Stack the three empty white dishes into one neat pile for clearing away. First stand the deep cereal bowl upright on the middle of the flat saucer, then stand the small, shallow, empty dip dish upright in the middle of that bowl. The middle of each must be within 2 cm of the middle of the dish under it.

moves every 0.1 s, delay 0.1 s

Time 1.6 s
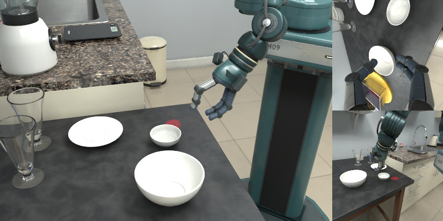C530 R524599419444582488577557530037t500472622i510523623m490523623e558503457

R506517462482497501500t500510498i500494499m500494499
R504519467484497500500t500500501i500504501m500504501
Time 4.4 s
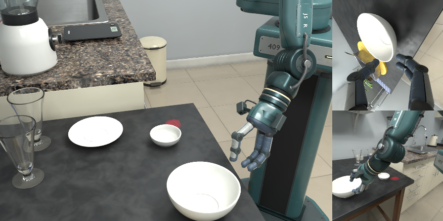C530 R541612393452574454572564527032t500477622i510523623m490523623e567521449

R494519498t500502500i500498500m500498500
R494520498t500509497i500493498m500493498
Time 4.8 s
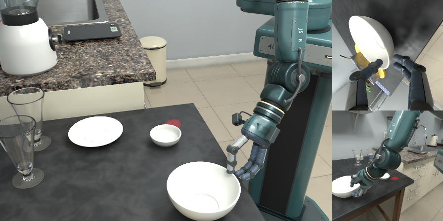C530 R539620392452574454572564527020t500483621i510517622m490517622e565528447

R497511500t500495502i500502501m500502501
R498507500i500502501
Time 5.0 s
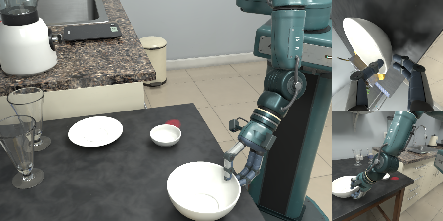C530 R537623392452574454572564527017t500485620i510516622m490516622e565531446

R499503500i500502501m500502501
hold
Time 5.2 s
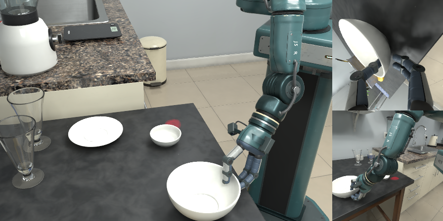C530 R537625392452574454572564527019t500484621i510516622m490516622e564533445

hold
Rt500504500i500496500m500496500
Ri500495500m500495500
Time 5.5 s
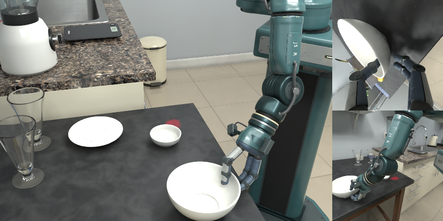C530 R537626391452574454572564527023t500481622i510518623m490518623e564533445

Rt500505500i500495500m500495500
Rt500505500i500495500m500495500
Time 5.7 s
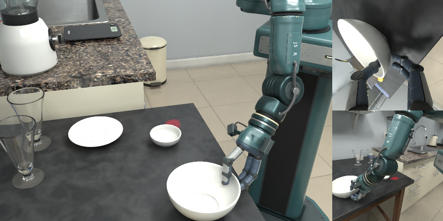C530 R537626391452574454572564527017t500484622i510515623m490515623e564533445

Rt500505500i500495500m500495500
Rt500505500i500495500m500499500
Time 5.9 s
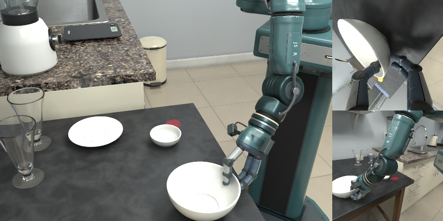C530 R537626391452574454572564527012t500487622i510512623m490513624e564533445

Rt500505500i500495500
Rt500501500i500497500
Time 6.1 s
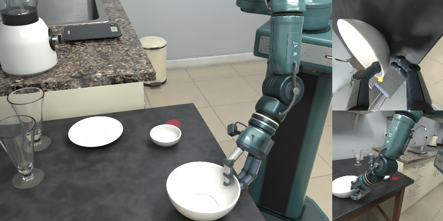C530 R537626391452574454572564527008t500490622i510510624m490513624e564533445

Rt500507497i500493497m500491497
Rt500515491i500487493m500484493
R500498501t500521487i500482490m500479490
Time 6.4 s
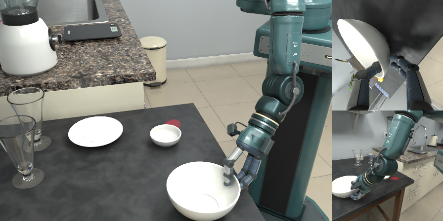C530 R537626391452574454572564527005t500491622i510509623m490512623e564533445

R500492501i500484492m500481491
R499483502
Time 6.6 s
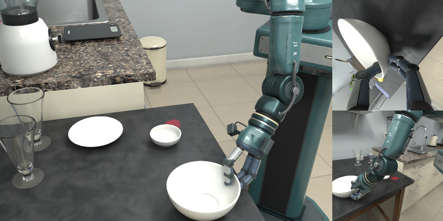C530 R537626391452574454572564527003t500492621i510507622m490511623e564533445

R495473505
R489467510499502501500
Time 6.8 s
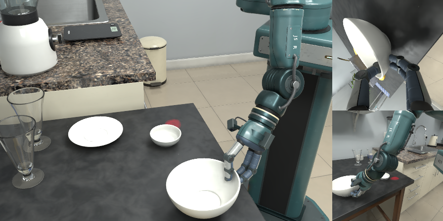C530 R536621392452575454573563527003t500492621i510508622m490510623e564530446

R478469520499506501500
R468477528500510500500
